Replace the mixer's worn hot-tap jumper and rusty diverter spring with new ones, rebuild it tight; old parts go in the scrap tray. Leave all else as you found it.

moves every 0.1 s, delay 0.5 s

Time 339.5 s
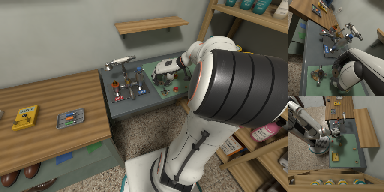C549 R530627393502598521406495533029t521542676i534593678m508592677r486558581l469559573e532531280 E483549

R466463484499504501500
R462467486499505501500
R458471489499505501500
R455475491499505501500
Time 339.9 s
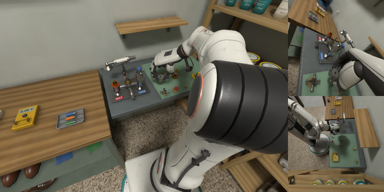C549 R525609388503598521406495535029t521542676i534593678m508592677r486560580l469559572e528531269 E483549

R452481495499505501500
R450488500500505501500
R453499504500504501500
R459510507500503501500
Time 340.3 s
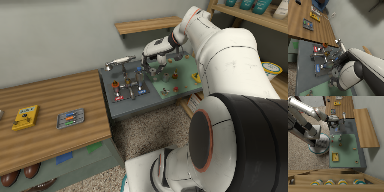C549 R510593382504598519409496542029t521542676i534593678m508592677r486561580l469559572e528532257 E483549

R471521507500503502500
R486528504
R497526501
R501519500
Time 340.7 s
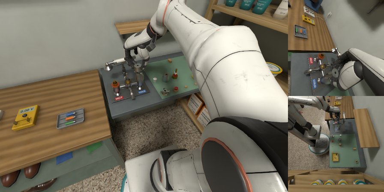C549 R488586381506598517413497549029t521542676i534593678m508592677r486561580l469559572e531532257 E483549

R502510500
hold
R501501499
hold
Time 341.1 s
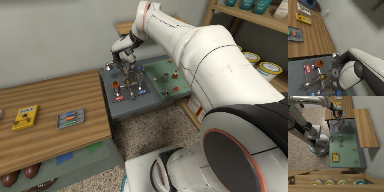C549 R478596383506599516415497552029t521542676i534593678m508592678r486561580l469559572e532531260 E483549

hold
hold
R501500501
R501500501501500499500
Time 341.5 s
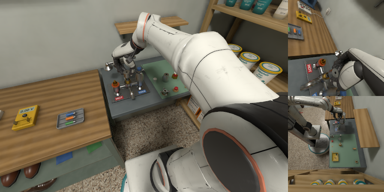C549 R478599383505598517415496552029t521542676i534593678m508592678r486561580l469559572e532531260 E483549

hold
R500500499500500500500
R501503500
R501505500
R501505500
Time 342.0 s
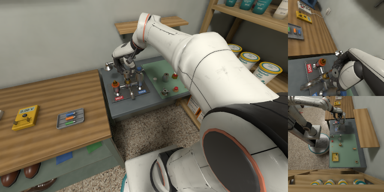C549 R478600383506598517415496552029t521542676i534593678m508592678r486561580l469559572e532531260 E483549

R501499500
hold
R500500500
hold
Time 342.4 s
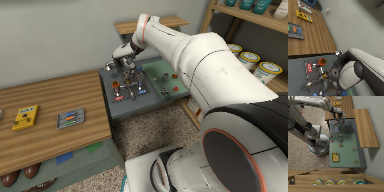C549 R478601383506598517415496552029t521542676i534593678m508592677r486561580l469559572e532531260 E483549

hold
hold
R501499499
R501498499
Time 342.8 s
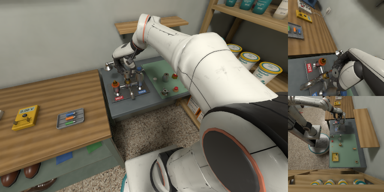C549 R478600383506598517415496552029t521542676i534593678m508592678r486561580l469559572e532531260 E483549

hold
R501498499
hold
R500500499
R500502499
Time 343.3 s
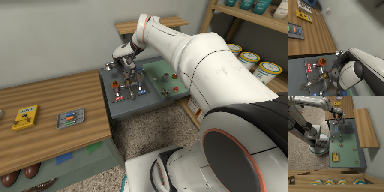C549 R478600383506598517415496552029t521542676i534593678m508592678r486561580l469559572e532531260 E483549

R501503500
R501502500
hold
hold
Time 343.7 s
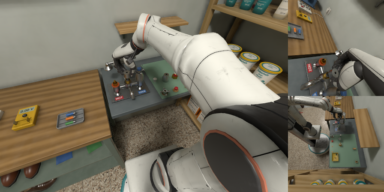C549 R478600383506598517415496552029t521542676i534593678m508592678r486561580l469559572e532531260 E483549

hold
R500500499
R500503499
R501505500
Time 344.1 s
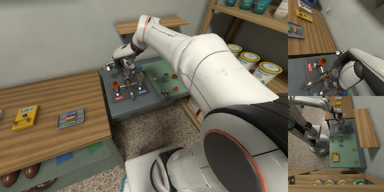C549 R478601383506598517415496552029t521542676i534593678m508592678r486561580l469559572e532531260 E483549

R501505500
R501504500
R501504500
R501505500
R501505500
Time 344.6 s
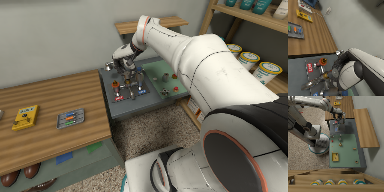C549 R478602383506598517414496552029t521542676i534593678m508592678r486561580l469559572e532531260 E483549

R500505499
R500505499
R501505500
R501504500
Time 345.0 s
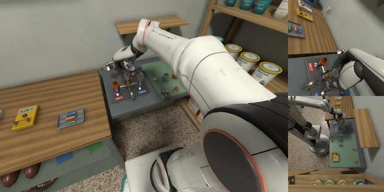C549 R478604383506598517415496552029t521542676i534593678m508592678r486561580l469559572e532531260 E483549

R500499500
hold
R501500500
hold
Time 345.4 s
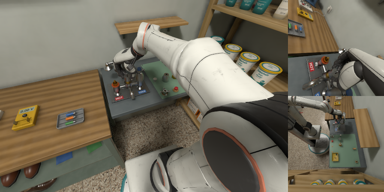C549 R478607383506598517415496552029t521542676i534593678m508592677r486561580l469559572e532531260 E483549

hold
hold
R501498499
R501497499501500500500
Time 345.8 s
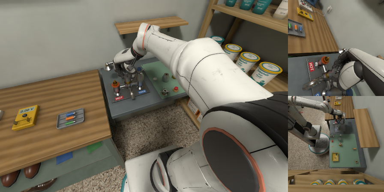C549 R478607383506598517415496552029t521542676i534593678m508592677r486561580l469559572e532531261 E483549

R501497499504500500500
R501499498507500500500
hold
R500500499502500500500
R500502500
R501503500
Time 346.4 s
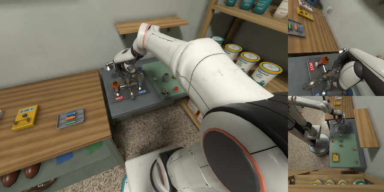C549 R478607383506598519415495552029t521542676i534593678m508592678r486561580l469559572e532531259 E483549

R501502500
hold
hold
R501499499
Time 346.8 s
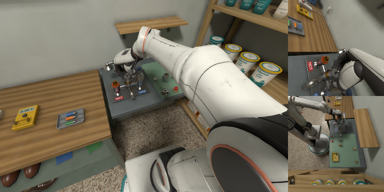C549 R478607383506597524414492551029t521542676i534593678m508592678r486561580l469559572e533532256 E483549

R501498499499500501500
R502498500497500504500
R502498501496500508500
R502499501497500506500
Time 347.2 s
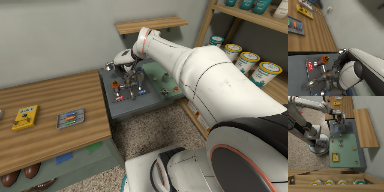C549 R478607383506597524415492551029t521542676i534593678m508592678r486561580l469559572e533532257 E483549

hold
R500502500
R500503500
hold
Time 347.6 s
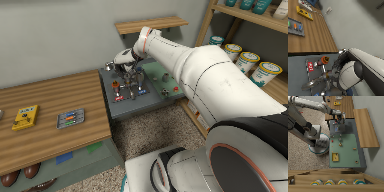C549 R478606383502598522415490551029t521542676i534593678m508592678r486561580l469559572e532532257 E483549

R501500499
hold
hold
hold
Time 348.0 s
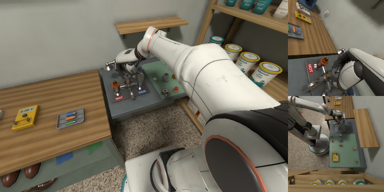C549 R478607383498598520415488552029t521542676i534593678m508592678r486561580l469559572e532532258 E483549

R501500500
R501502500
R500504500
R500504500
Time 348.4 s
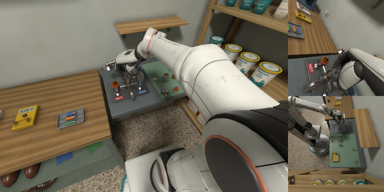C549 R478608383498598520415488552029t521542676i534593678m508592678r486561580l469559572e532532258 E483549

R501504500
R501504500t502518495i498486496
R501499500
hold
hold
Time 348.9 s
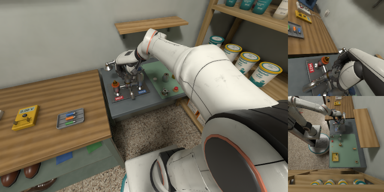C549 R478609383498598520415488552029t521542676i534593678m508592678r486561580l469559572e531532258 E483549

hold
hold
hold
R501500499t501511498i499492498m500494498
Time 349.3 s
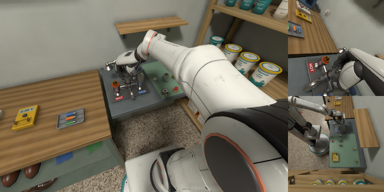C549 R478609383498598520415488552029t521543676i534593678m508593678r486561580l469559572e532532258 E483549

Rt500502500i500499500m500499500
R501500500500500501500t500499500i500501500m500501500
R501500500501500501500t500499500i500501500m500501500
R500500499504499500500t500498500i500502500m500502500
R499500498506498498500t500498500
R499501498507497497500
R499501498507497498500
R499500499505499499500
hold
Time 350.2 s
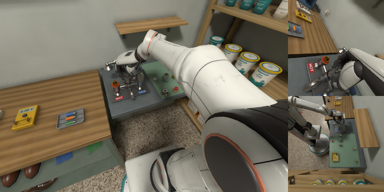C549 R478609383498598521415487551033t521540676i535595679m508595678r486561580l469559572e532532257 E483549

hold
Rt500501499r501500500l499500500
R502500500
R510500504
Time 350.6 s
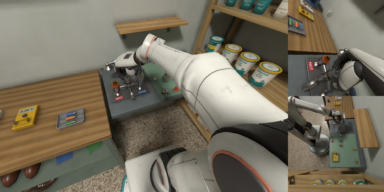C549 R478610383500595531413485547036t520539676i535597679m508596679r486561580l469559572e533532254 E483549

R515499507r499500500l501500500
R502499510i499499499r499499501l501499501
R485500507i498495498
R479500493500499500500i499496499l501500501
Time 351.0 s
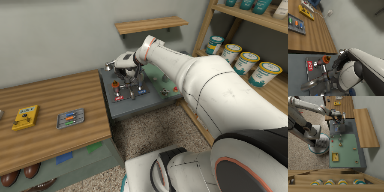C549 R478610383501595532413485547036t521539676i535597679m508596679r487561580l468559572e533532254 E483549

R485499479t501500501i500499500r500499503l501499503
R499500475500500501500t505506500l501500502
R513500483t506509499l501500502
R521500505r500499503l500500502
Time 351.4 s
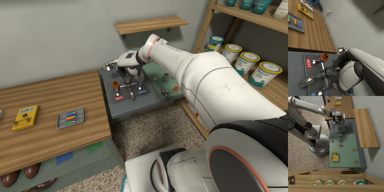C549 R478610386501595531413485547038t520538676i534597678m508596679r486560580l468558573e532532257 E483549

R519501523t501500500m500496498
R503502524t499499501m500491497r500499503l500499502
R487501514m500495498
R480500494i499496499m500499500r500500501l501499501
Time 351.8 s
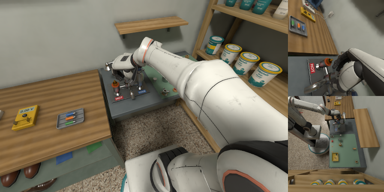C549 R477609379500595532413484546039t521538676i534596678m509600680r486559583l469558575e535533249 E483549

R484499479t500501500i500499500m500501501r500500502l501500502
R499499475t505506499l501500502
R514499483t506509498i500501500m500501500
R521500504t502504499r500500501l500499501
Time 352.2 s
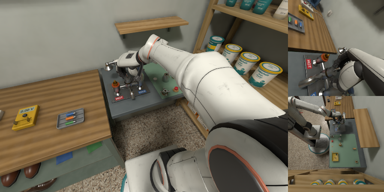C549 R478610386500595531413485546038t521537677i534597678m509595677r486558587l469557578e532532257 E483549

R519501523t499500500m500495498r500500501l500499501
R503502525t499498500m500491497
R487501514t499499500i499494499m500494498
R480500493m500499500l501500501
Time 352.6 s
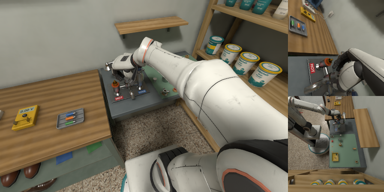C549 R477609379500595532413484546039t522538676i534596678m509601679r486558589l470557580e535533250 E483549

R484499478m500501501r500500502l501500502
R499499475t504506500
R514500483t506508499
R521500505t502503500
